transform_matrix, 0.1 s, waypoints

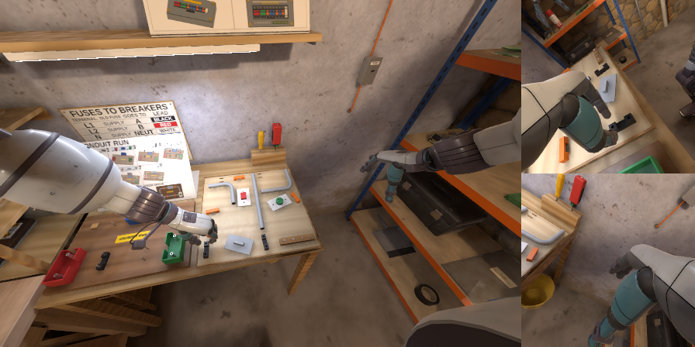R 500 -481 1064, 0 0 -100, 100 0 0, 119, tips 21 -14 152, 30 130 154, 6 130 155. L 439 152 911, 0 0 -100, -2 100 0, 13, tips 21 -35 153, 23 -81 154, 9 -55 93. Base. Head -8 45. Camera 141 -12 1526, 70 -10 -71, -14 -99 0
right matrix: 0.000 1.000 0.000 0.500 1.000 0.000 0.000 -0.481 0.000 0.000 -1.000 1.064; gripper: 0.119; thumb: 0.021 -0.014 0.152; index: 0.030 0.130 0.154; middle: 0.006 0.130 0.155
left matrix: -1.000 -0.020 0.000 0.439 -0.020 1.000 0.000 0.152 0.000 0.000 -1.000 0.911; gripper: 0.013; thumb: 0.021 -0.035 0.153; index: 0.023 -0.081 0.154; middle: 0.009 -0.055 0.093
base: 0.000 0.000 0.000
head: -0.136 0.784

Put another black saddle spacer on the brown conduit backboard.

left matrix: -0.999 -0.034 0.002 0.439 -0.034 0.999 0.005 0.152 -0.002 0.005 -1.000 0.894; thumb: 0.022 -0.035 0.154; index: 0.023 -0.082 0.154; middle: 0.009 -0.054 0.093
